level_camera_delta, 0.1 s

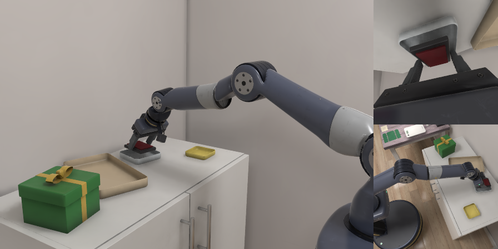R -157 439 1349, -42 79 45, -74 0 -68, 67. Camera 494, 0 26 96, 100 -1 0

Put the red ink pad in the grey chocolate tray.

R500511500500500501490
